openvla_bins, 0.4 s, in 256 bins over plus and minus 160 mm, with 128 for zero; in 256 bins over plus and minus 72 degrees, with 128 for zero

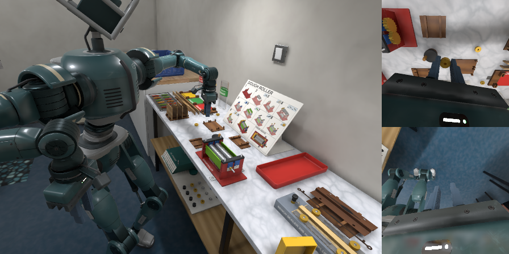R -255 204 488, -4 87 48, -16 47 -87, 25. L 85 -73 1082, -4 88 48, -21 -48 85, 24. Base. Camera 597, 4 -88 -48

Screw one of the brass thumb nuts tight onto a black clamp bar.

128 128 128 128 128 128 58 153 160 70 129 82 103 0 128 128 128
